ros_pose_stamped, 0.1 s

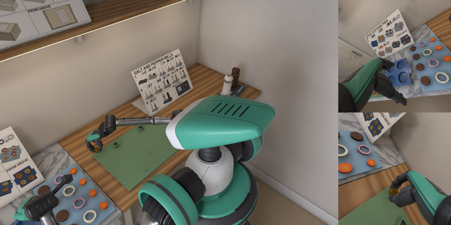R 615 127 63, -1 -1 -100, 87 50 -1, 17, tips 15 31 125, 24 61 126, 7 64 125, -9 40 58, -21 40 53. L 342 480 239, 0 0 -100, -96 -26 0, 96, tips 15 12 123, 21 -106 124, 4 -106 125, -13 -107 122, -28 -104 102. Base. Camera -231 478 1037, 52 -55 -65, -73 -69 0
right_pose: {position: {x: 0.6146, y: 0.1267, z: 0.0634}, orientation: {x: -0.500, y: -0.866, z: 0.004, w: 0.001}}
right_gripper: {position: 0.0169}
right_thumb: {thumb_x: 0.0151, thumb_y: 0.0307, thumb_z: 0.1247}
right_index: {index_x: 0.0238, index_y: 0.0609, index_z: 0.1256}
right_middle: {middle_x: 0.0067, middle_y: 0.0643, middle_z: 0.1254}
right_ring: {ring_x: -0.0094, ring_y: 0.0403, ring_z: 0.0584}
right_little: {little_x: -0.0213, little_y: 0.0402, little_z: 0.0531}
left_pose: {position: {x: 0.3423, y: 0.4802, z: 0.2387}, orientation: {x: 0.795, y: -0.606, z: 0.002, w: 0.001}}
left_gripper: {position: 0.0960}
left_thumb: {thumb_x: 0.0151, thumb_y: 0.0120, thumb_z: 0.1231}
left_index: {index_x: 0.0211, index_y: -0.1057, index_z: 0.1242}
left_middle: {middle_x: 0.0040, middle_y: -0.1062, middle_z: 0.1253}
left_ring: {ring_x: -0.0125, ring_y: -0.1069, ring_z: 0.1215}
left_little: {little_x: -0.0281, little_y: -0.1044, little_z: 0.1022}
base: {forward: 0.0000, left: 0.0000, turn_left: 0.000}

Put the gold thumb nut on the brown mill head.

right_pose: {position: {x: 0.6159, y: 0.1148, z: 0.0665}, orientation: {x: -0.502, y: -0.865, z: 0.004, w: 0.001}}
right_gripper: {position: 0.0023}
right_thumb: {thumb_x: 0.0156, thumb_y: 0.0396, thumb_z: 0.1221}
right_index: {index_x: 0.0230, index_y: 0.0567, index_z: 0.1244}
right_middle: {middle_x: 0.0065, middle_y: 0.0593, middle_z: 0.1235}
right_ring: {ring_x: -0.0100, ring_y: 0.0408, ring_z: 0.0573}
right_little: {little_x: -0.0212, little_y: 0.0410, little_z: 0.0523}
left_pose: {position: {x: 0.3422, y: 0.4801, z: 0.2389}, orientation: {x: 0.795, y: -0.606, z: 0.002, w: 0.001}}
